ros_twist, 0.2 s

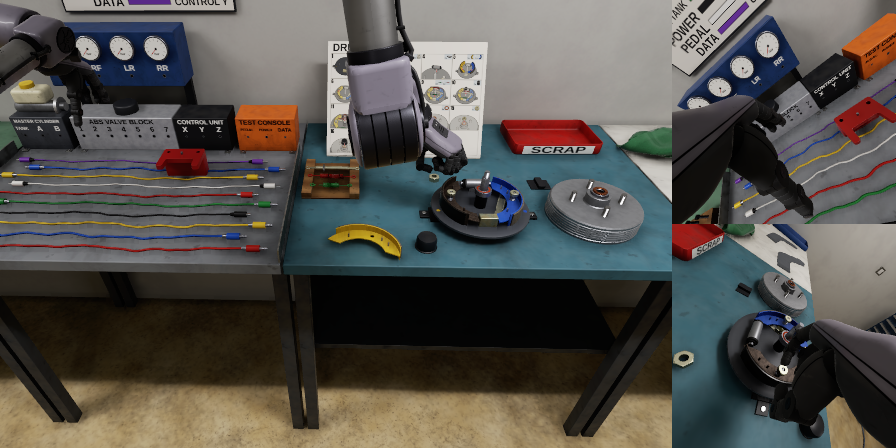R 252 -436 100, 2 0 -100, -27 -96 -1, 14, tips 16 26 108, 23 66 110, 5 43 74, -11 40 66, -27 38 59. L 335 328 220, 0 0 -100, -100 0 0, 96, tips 15 12 123, 26 -105 124, 5 -106 125, -16 -106 122, -40 -102 103. Base. Camera -588 -223 635, 78 1 -63, 1 -100 -1

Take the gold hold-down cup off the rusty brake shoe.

right_twist: {linear: {x: -0.065, y: -0.093, z: -0.005}, angular: {x: 0.03, y: 0.03, z: -1.27}}
right_gripper: {position: 0.015}
right_thumb: {thumb_x: 0.000, thumb_y: 0.000, thumb_z: 0.000}
right_index: {index_x: 0.000, index_y: 0.000, index_z: 0.000}
right_middle: {middle_x: 0.000, middle_y: 0.000, middle_z: 0.000}
right_ring: {ring_x: 0.000, ring_y: 0.000, ring_z: 0.000}
right_little: {little_x: 0.000, little_y: 0.000, little_z: 0.000}
left_twist: {linear: {x: 0.000, y: 0.000, z: 0.000}, angular: {x: 0.00, y: 0.00, z: 0.00}}
left_gripper: {position: 0.096}
left_thumb: {thumb_x: 0.000, thumb_y: 0.000, thumb_z: 0.000}
left_index: {index_x: 0.000, index_y: 0.000, index_z: 0.000}
left_middle: {middle_x: 0.000, middle_y: 0.000, middle_z: 0.000}
left_ring: {ring_x: 0.000, ring_y: 0.000, ring_z: 0.000}
left_little: {little_x: 0.000, little_y: 0.000, little_z: 0.000}
cmd_vel: {linear: {x: 0.000, y: 0.000}, angular: {z: 0.00}}
